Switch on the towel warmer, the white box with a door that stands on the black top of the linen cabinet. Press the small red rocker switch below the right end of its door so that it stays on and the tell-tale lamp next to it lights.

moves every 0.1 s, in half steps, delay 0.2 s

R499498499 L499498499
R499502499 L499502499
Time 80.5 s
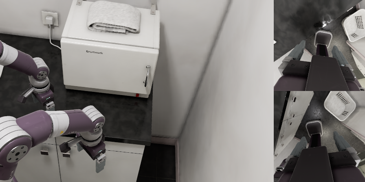C549 R486758395501600500567500425094e441668353 L434776459501600500567500425094e391673430

R499512499e500514500 L499512499e500514500
R497526500e499530499 L499526499e499530499
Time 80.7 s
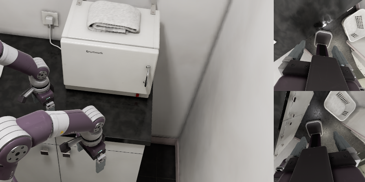C549 R486758395501600500567500425094e441668354 L434776459501600500567500425094e391673430

R497538500e499542499 L499540499e499542499
R499548499e501544501 L499548499e501544501
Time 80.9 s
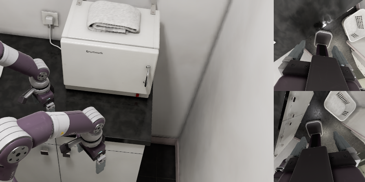C549 R486761395501600500567500425094e442669354 L434779459500600500567500425094e391674430

R497552497e503544503 L499552499e504546504
R499546499e501542501 L499546499e503542503
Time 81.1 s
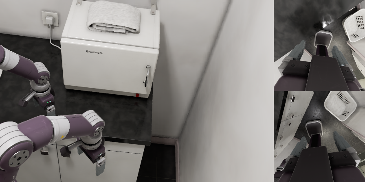C549 R486765395501600500567500425094e442674354 L434784459501600500567500425094e391679430

R499542499e500542500 L497542500e500542500
R499538499e499542499 L497538500e499540499
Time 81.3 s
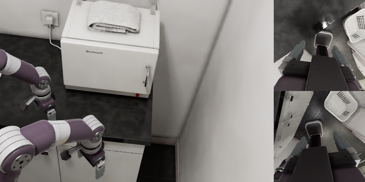C549 R486771395501600500567500425094e442679354 L434789459500600500567500425094e392684430

R497538497e499542499 L497538497e499540499
R497540497e500540500 L497540497e499542499
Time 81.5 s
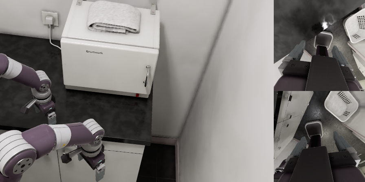C549 R486776395501600500567500425094e442683354 L434794459500600500567500425094e392688430

R499542499e500542500 L499540499e500542500
R497540500e500542500 L499540499e500542500
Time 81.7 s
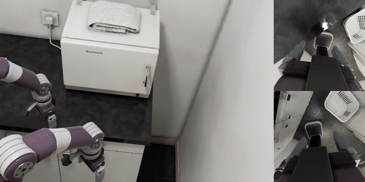C549 R486780395501600500567500425094e442688354 L434798459500600500567500425094e392693430

R497538500e499540499 L499540499e500542500
R499536499e499540499 L499536499e497540497
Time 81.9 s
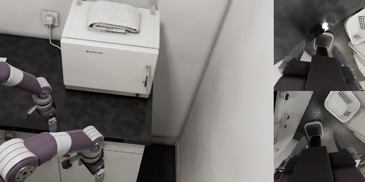C549 R486786395501600500567500425094e442695354 L434804459500600500567500425094e392700430

R499526499e496540496 L499526499e493536496
R499512499e496524496 L499512499e493522496
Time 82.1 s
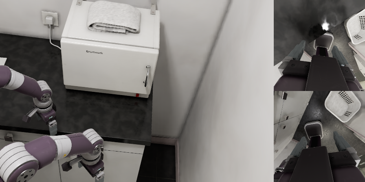C549 R486789395501600500567500425094e442697354 L434808459500600500567500425094e392702430

Le499506499
hold
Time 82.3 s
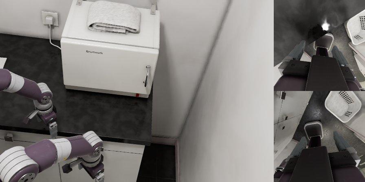C549 R486792395501600500567500425094e442701354 L434810459501600500567500425094e391706430

hold
hold
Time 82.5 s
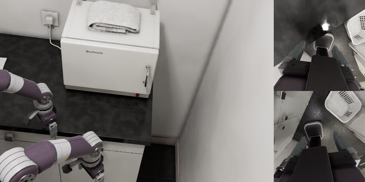C549 R486792395501600500567500425094e441702353 L434810459501600501567500425094e391707429

L510494504503494494477
L525490512506488489460
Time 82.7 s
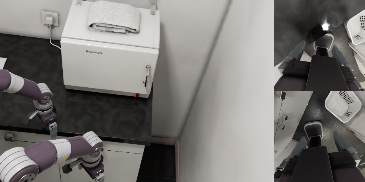C549 R486792395501600500567500425094e442702354 L434810459501600500567500425094e391707430

L541486517509482483460
L550486521512476478463
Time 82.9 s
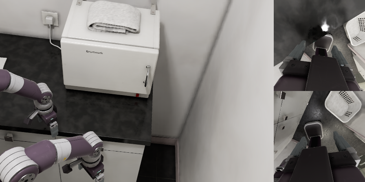C549 R486792395501600500567500425094e442702354 L436809460503600502569499427076e391707429

L555486523512474475500
L556486524509474475476
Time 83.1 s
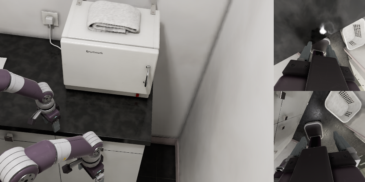C549 R486792395501600500567500425094e442702354 L441808462510599506574497433037e391707429

L556486524508474473500
L556488524508474473500
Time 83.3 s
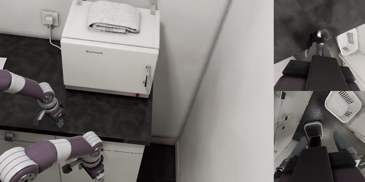C549 R486792395501600500567500425094e442702354 L447807465518598511580492440009e391707429

L559488524506474472500
L559490524505474470500
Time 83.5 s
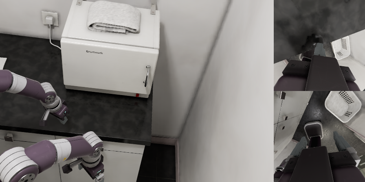C549 R486792395501600500567500425094e442702354 L453806468525595516584486448000e392707429

L559492524504476469500
L559492524504476469500
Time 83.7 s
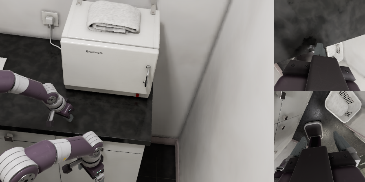C549 R486792395501600500567500425094e442702354 L460804470533592520587478456000e394708430

L557494525502476470500
L559496524499478470500
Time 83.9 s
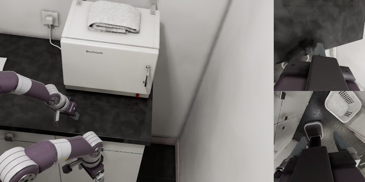C549 R486792395501600500567500425094e442702354 L466804473541588525588469464000e396709431

L562496524498478469500
L563498526497478467500
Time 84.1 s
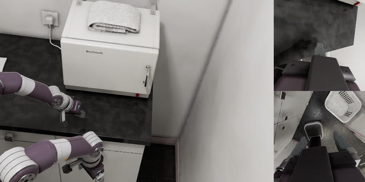C549 R486792395501600500567500425094e442702354 L475803477549582529587458473000e400712432

L563500526497478467500
L563500526495480466500
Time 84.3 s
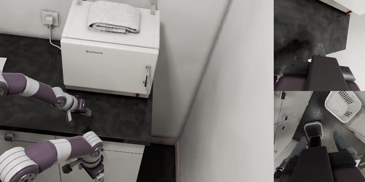C549 R486792395501600500567500425094e441702354 L482803480556576532583447481000e403715434

L563502526494478467500
L562502524495478469500
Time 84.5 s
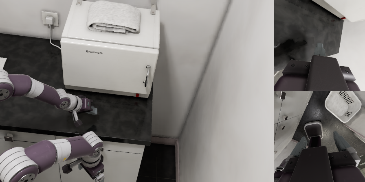C549 R486792395501600500567500425094e441702354 L487804482560572535579440487000e405716435

L560504525494476470500
L560504525492474472500
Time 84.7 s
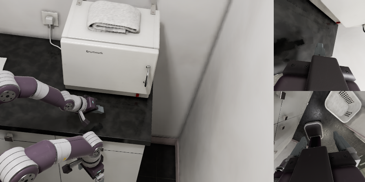C549 R486792395501600500567500425094e441702353 L494804485565566538572431495000e409720437

L559504527494474473500
L559506527495474474500
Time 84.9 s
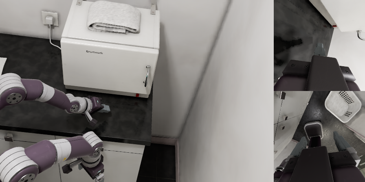C549 R486792395501600500567500425094e441702353 L500805488568560542565424504000e414724438

L557506525495472474500
L557508528495472474500
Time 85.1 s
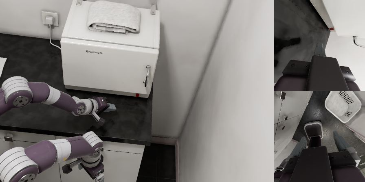C549 R486792395501600500567500425094e441702353 L507806491569555547557418512000e418728439

L557508528496472476500
L553508527496472479500
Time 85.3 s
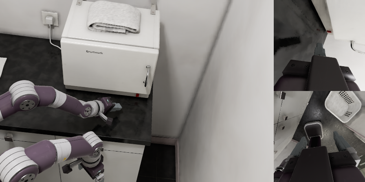C549 R486792395501600500567500425094e441702353 L513807494568550553547414519000e423733440

L545508521498476486500
L532506516499482490500
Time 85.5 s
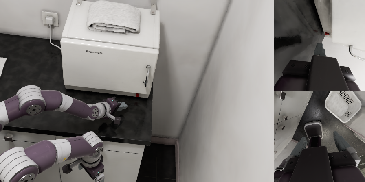C549 R486792395501600500567500425094e441702353 L520808497566545560538411526000e428740440

L518502508500490494500
L504498502
